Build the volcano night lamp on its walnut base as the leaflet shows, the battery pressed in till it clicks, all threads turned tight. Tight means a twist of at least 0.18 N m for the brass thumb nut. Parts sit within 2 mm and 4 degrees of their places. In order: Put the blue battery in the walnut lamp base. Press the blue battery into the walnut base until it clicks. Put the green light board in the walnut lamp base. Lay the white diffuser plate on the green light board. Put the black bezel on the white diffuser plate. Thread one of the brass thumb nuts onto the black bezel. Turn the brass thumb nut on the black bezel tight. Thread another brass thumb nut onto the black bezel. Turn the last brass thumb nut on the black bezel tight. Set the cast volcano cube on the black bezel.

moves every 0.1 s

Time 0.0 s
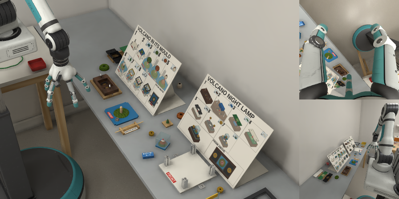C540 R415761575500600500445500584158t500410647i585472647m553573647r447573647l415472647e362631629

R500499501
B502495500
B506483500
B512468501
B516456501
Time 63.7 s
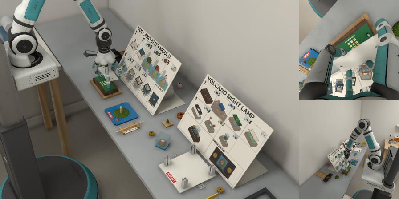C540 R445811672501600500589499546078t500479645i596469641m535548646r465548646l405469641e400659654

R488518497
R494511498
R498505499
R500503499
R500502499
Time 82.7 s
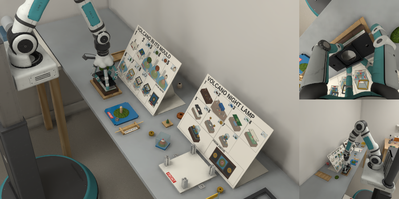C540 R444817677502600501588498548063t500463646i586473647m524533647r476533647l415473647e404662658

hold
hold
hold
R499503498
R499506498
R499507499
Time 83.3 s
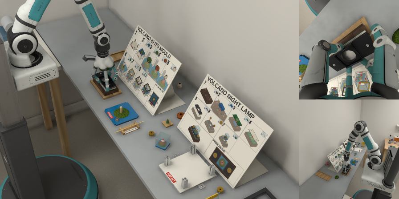C540 R444819677502600501588498548063t500463646i586473647m524533647r476533647l415473647e406663659

R500506499
R500505499
R499503499
hold
hold
hold
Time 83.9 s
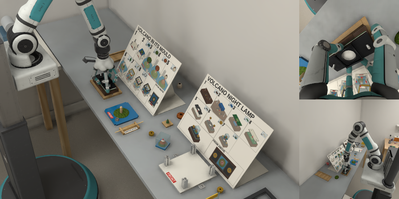C540 R444822677502600501588498548063t500463646i586473647m524533647r476533647l415473647e408665660

R500499499t500486500m506509500r496506500
Rt500481499m507509500r494509500
Rt500481499m507509500r493510500
Rt500497500m501502500r498503500
Rt500506501m498498500r501498500
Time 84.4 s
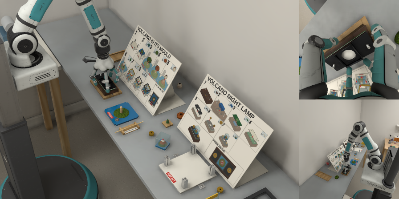C540 R444822677502600501588498548088t500446646i586473647m530541647r471541647l415473647e408665660

Rt500508501
hold
Rt500502500
Rt500501500m499499500
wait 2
R499494499t500503500i496501500m498497500r502496499l503501500
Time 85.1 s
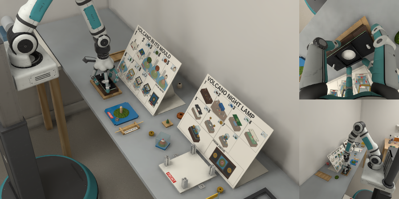C540 R444822677502600501588498548079t500453646i586473647m528538647r472539647l415473647e408665660

R499488499t500506500i493502500m496495500r505493499l506502500
R499481499t500509500i491503500m494492500r506491500l509502500
R501478498501498500500t500510500i491503500m493491500r507491500l510503500
R503477493500486501500t500511500i490503500m493491500r507491500l510503500
R506480487499474501500t500510500i490503500m497496500r503495500l510503500
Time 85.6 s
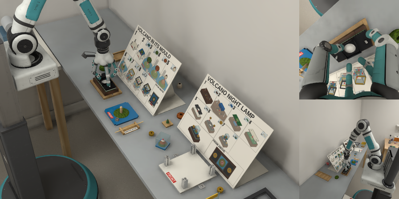C540 R445811675501600501580499560050t500467647i571477647m519527647r481526647l429477647e401660656

R511487481500468500500t500505500i490503500m497495500r503495500l510503500
R513494476500468500500t500503500i490503500m497496500l510503500
R512495476499471500500i490503500l510503500
R510494480499474500500i489503500l510503500
R508494484500480500500i489503500l510504500
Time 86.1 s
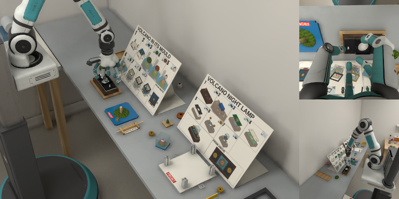C540 R451808665500600501539499592040t500472647i555482647m516523647r483523647l444482647e400658650

R506496488500485500500i489504500l511504500
R503498493i489504500l511504500
Ri489504500l511503500
Ri489504500l511503500
R499499500500499500500i489504500l511504500
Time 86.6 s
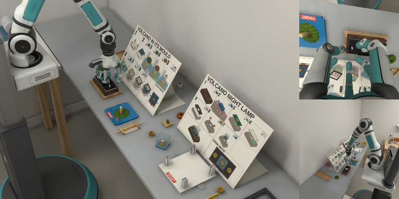C540 R452807662500600501530499595040t500472647i539487647m516523647r483523647l461487647e400658648

Ri489503500l511504500
R500499499l511504500
Ri494502499l506502499
Rt500501500i497501499m499499499r501498499 B500494500
Ri497501500m500500499r501500500l502501500 B501484500
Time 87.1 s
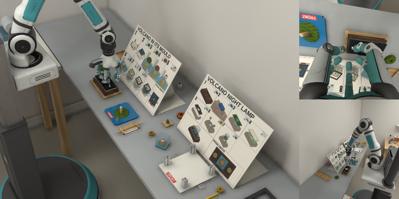C540 R453807662500600501529499596039t500472647i529490646m516522646r484522646l472491647e401658648

Rm501500500 B502472500
Ri498501500m501501500r500501500l502500500 B502462500
Rt500499500 B502452500
B503444500
B504439499
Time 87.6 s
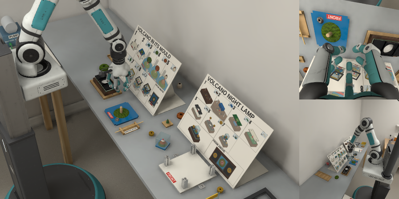C540 R467807642500600501529499596040t500472647i527491647m517523646r484523646l473491647e414658630

B504435499
B503433500
B503432500
B503434500
B504439500
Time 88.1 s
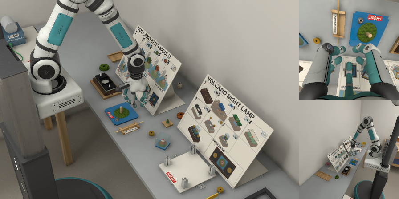C540 R488807613500600501530499596040t500472647i527491647m517523646r484523646l473491647e434658602

B503445500
B502453499
B502462499
B502473500
B501484500
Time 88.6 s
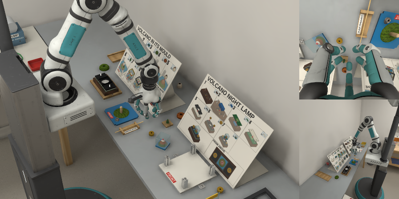C540 R501807597500600501530499595040t500472647i527491647m517523646r484523646l473491647e448658583

hold
hold
hold
hold
hold
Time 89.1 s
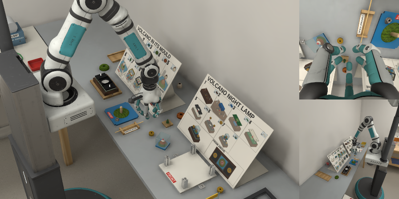C540 R501807596500600501530499595040t500472647i527491647m517523646r484523646l473491647e449658582

R503507491500489500500
R505514484500479500500
R505519483500475500500
R504518487499478499500
R502511492499486499500
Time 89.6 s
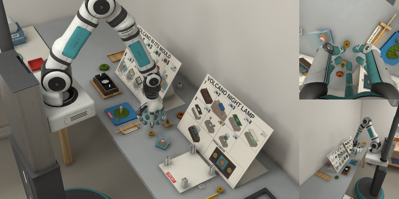C540 R504815590500600500495500600040t500472647i527491647m517523646r484523646l473491647e456662581

R500503497
hold
hold
hold
R500507496
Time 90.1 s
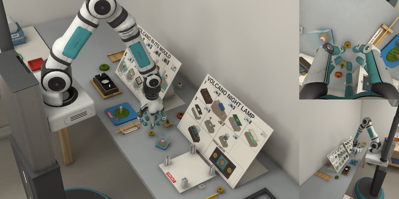C540 R504816590500600500494500600040t500472647i527491647m517523646r484523646l473491647e457662581

R500515493
R499520492
R499521493
R499520496
R499518498
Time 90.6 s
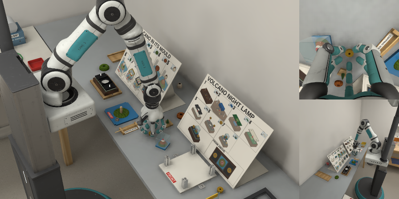C540 R504825587500600500494500600040t500472647i527491647m517523646r484523646l473491647e466668581

R499514499
R499509500
hold
hold
R499499499
R499500499
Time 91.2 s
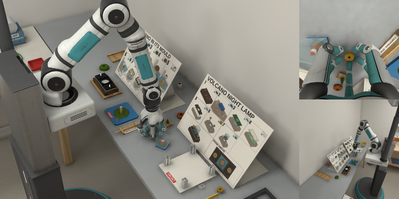C540 R504830587500600500494500600040t500472647i527491647m517523646r484523646l473491647e469672581

Rt500502500i498500500r500499500l502501500
Rt500505500i495501500m498497500r502496500l505502500
Rt500505500l505502500
Rt500505500i495502500m497497500r503496500l505502500
Rt500505500i495502500m497497500r503496500l505502500
Rt500505500i495502500m497497500r503496500l505502500
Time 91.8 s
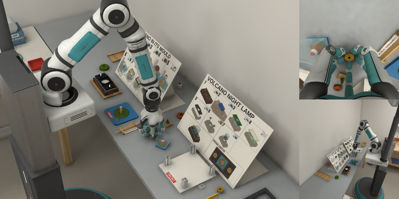C540 R504830587500600500494500600029t500479647i521493647m514519646r487518647l480493647e469672581

Rt500505500i495502500m498496500r503496500l506502500
Rt500505500i497501500m498496501r503496500l506502500
Rt500500499i499500499m498496500r501500500l501500499
Rm497496500
Rt500505498i493502497m497497498r503495497l507502497
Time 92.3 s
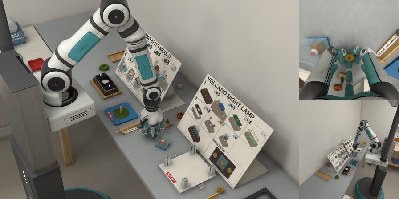C540 R504830587500600500494500600023t500481647i519494647m512515647r488516647l482495647e469672581

Rt500509497i488504495m495493495r507490495l513504494
Rt500509497i488504495m494493495r507490495l514504494
Rm494492495
Rr507491494
hold
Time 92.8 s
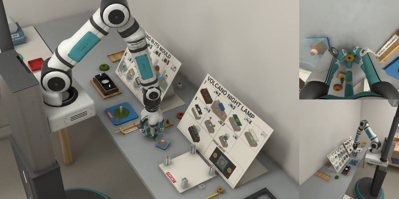C540 R504830587500600500494500600020t500483647i518494647m511515647r489515647l483495648e469672581

hold
hold
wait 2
R498488500
R497476501501498500500
R493467508501489500500
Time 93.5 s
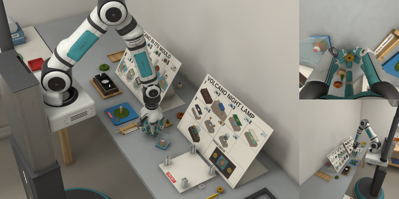C540 R503825587500600500493500600020t500483647i518494647m511515647r489515647l483495648e465668581

R486465518500478501500t500508496i488503494m494492495r506491495l513502494
R478470532500469500500
R470477542500465500500t500509495i486504492m492490493r507489493l515502492
R465482547500465500500t500510494i485505491m492489492r508488492l516503491
R465484549500465500500t500511494m492489492r509488492
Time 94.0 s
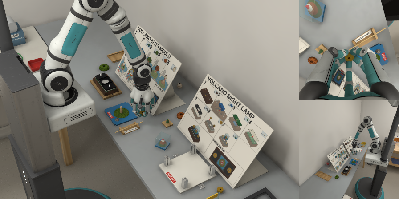C540 R493812602500600500448500585020t500483647i518494647m511515646r489514647l484495648e448658587

R465485549501464501500i485505492m492489493l517504491
R465485548501464501500
R465486548501464501500
R465487549501464500500
R464489549501465500500
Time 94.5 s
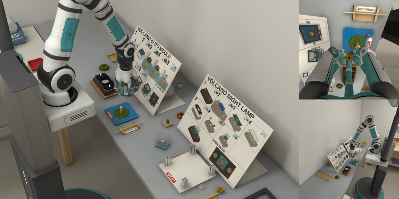C540 R473804631500600499404501529019t500483647i517494647m511515646r489514647l484495648e434654595

R464491549501465501500
R465494550501464501500
R465498550501464501500
R465500550501464501500
R465501550501465501500
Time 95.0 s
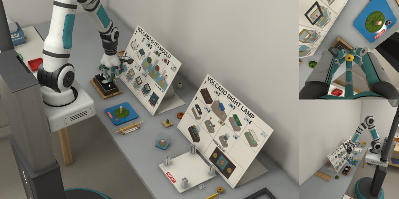C540 R454802658500600500406500465019t500483647i517494647m511515646r489514647l484495648e426656605

R465505550501465501500
R465509548501465501500
R469512544501468501500
R473512538501472500500
R479510529501478500500
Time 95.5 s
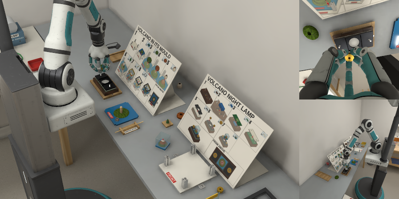C540 R438806680500600499439500421019t500483647i517494647m511515646r489514647l484495648e422664621

R485507520501484501500
R492503510501492501500
R497500503
R499499499501500500500
hold
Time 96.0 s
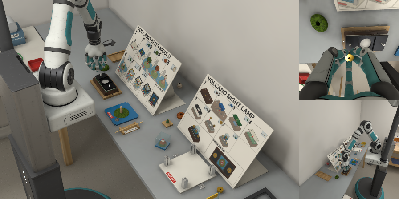C540 R433808688500600500456500410019t500483647i517494647m511515646r489514647l484495648e420666625

R501500499
R504504501
R508508502
R509511502
R509512502
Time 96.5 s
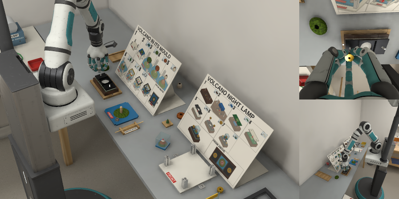C540 R435812689500600500455500410019t500483647i517494647m511515646r489514647l484495648e422668627

R505510500
R501506499
R499503498m493488493r510489492l517503490
R500502499
R500503499
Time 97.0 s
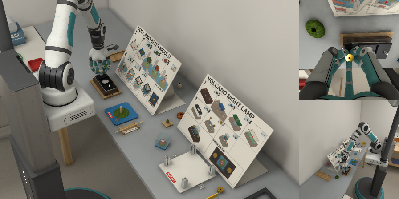C540 R437816690500600500455500411019t500483647i518494647m511515646r489514647l484495647e423671630

R500504499
R500504499
R500504499
hold
R500500499
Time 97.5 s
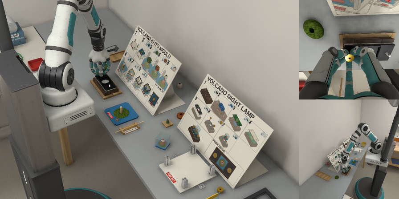C540 R437818690500600500455500411020t500484646i518494647m512515646r490515647l484496647e423672631

hold
Rt500510495m491489492l517502491
R500500499500503500500
R500500498500521500500
R499500498500540500500
R499500498500550500500
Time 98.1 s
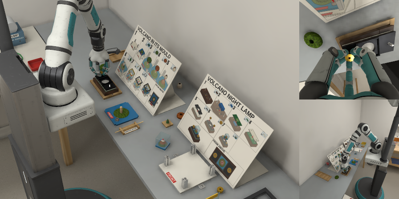C540 R437818689500600501425500434019t500483647i518494647m512515646r490515646l484495647e423672631

R499500498500553500500
R499500498500555500500
R499500498500555501500
R499500498500555501500
R499500498500554501500
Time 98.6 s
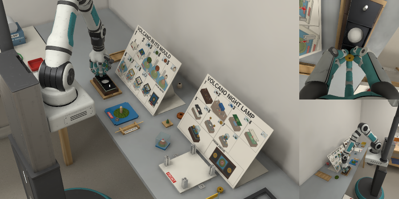C540 R437818689500600501404500527019t500483647i518494647m512515646r490515646l484495647e423672631

R499500498500554500500
R499500498500554500500
R498500499500554501500
R499500499500554501500i485506492r508488493l517501491
R499500499500554501500
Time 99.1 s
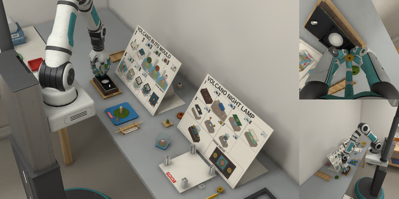C540 R437818689500600500469500595019t500483647i518494647m511514646r489514646l484495647e423672631

R499500499500554500500
R499500499500555500500
R499500499501555501500
R499500499501554501500
R499500500501554500500
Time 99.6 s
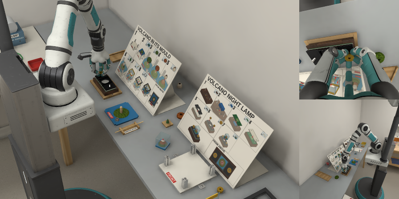C540 R437818689500600500563500577019t500483647i518494647m511515646r489514647l484495647e423672631

R499500500500554500500
R500500500500554501500
R500500499501554501500
R500500499501554500500
R500500499500554500500
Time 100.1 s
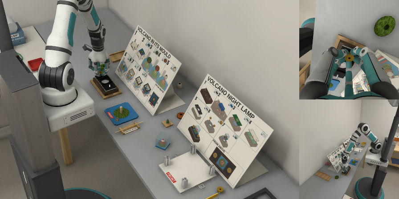C540 R436818689500600500599500489019t500483647i518494647m511515646r489514647l484495647e423672631

R500500499500554500500
R500500499501554500500
R500500499501554500500
R500500499500555500500m492489493r510489492l517502491
R500500499500555500500
